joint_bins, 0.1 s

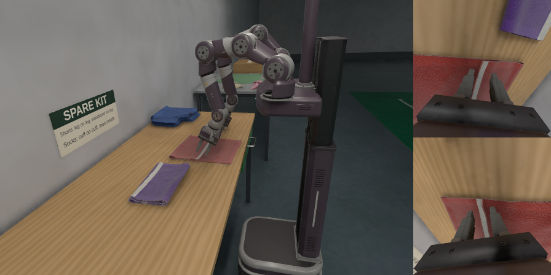R joints -10 42 53 97 -1 -39 -80, 392 -130 847, 44 8 -90, -90 2 -44, 36. L joints -12 57 27 112 0 -44 -78, 403 119 850, 44 -9 -90, 90 3 44, 36. Torso joints 830. Base. Camera 73 1249 1401, 24 -89 -38, -97 -24 -5

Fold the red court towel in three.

128 128 128 128 128 128 128 98 127 128 128 128 128 128 128 99 128 128 128 128
